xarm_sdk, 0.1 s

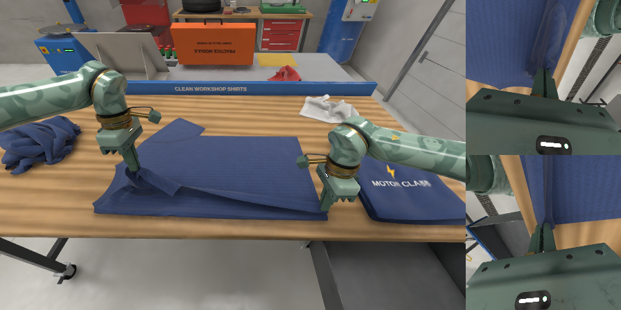R 418 -250 877, -19 0 -98, 98 0 -19, 4. L 491 266 955, -19 0 -98, -98 1 19, 2. Base. Head 0 46. Camera 163 0 1333, 70 0 -72, 0 -100 0
right.set_servo_cartesian([417.7, -249.5, 876.8, -169.1, 0.1, 89.9])
right.set_gripper_position(30)
left.set_servo_cartesian([491.2, 266.1, 955.5, 169.1, -0.3, -90.6])
left.set_gripper_position(18)
base.move(0.0, 0.0, 0.0)
head.move(0.0, 45.8)

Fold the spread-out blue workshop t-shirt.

right.set_servo_cartesian([406.6, -249.7, 881.4, -168.5, 0.1, 89.8])
right.set_gripper_position(16)
left.set_servo_cartesian([461.4, 264.8, 972.7, 167.1, -0.3, -90.6])
left.set_gripper_position(6)
base.move(0.1, 0.0, 0.0)
